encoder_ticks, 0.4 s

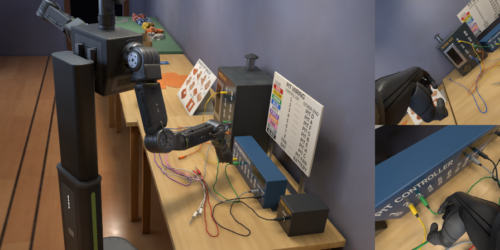R joints -8 23 4 98 19 -66 108, 449 -333 88, 50 52 -69, 1 -80 -60, 12, tips 15 22 90, 14 57 91, 5 36 63, -8 34 56, -18 33 51. L joints 25 107 -54 135 21 -6 64, 401 299 353, 29 -17 -94, -82 47 -34, 13, tips 14 -22 90, 14 -58 92, 5 -37 62, -8 -34 55, -18 -33 50. Torso joints 932. Base. Camera -832 -1374 994, 64 65 -42, 73 -68 5
1952,2307,2092,3161,2268,1292,3277,12,15,22,90,14,57,91,5,36,63,-8,34,56,-18,33,51,2328,3260,1438,3585,2284,1975,2771,13,14,-22,90,14,-58,92,5,-37,62,-8,-34,55,-18,-33,50,932,0,0,2048

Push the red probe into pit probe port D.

1816,2392,2010,3313,2178,1329,3163,13,15,22,90,14,58,91,5,36,63,-8,34,56,-18,33,50,2325,3260,1441,3584,2286,1975,2770,13,14,-21,90,14,-58,92,5,-36,62,-8,-34,55,-18,-33,50,932,0,0,2048
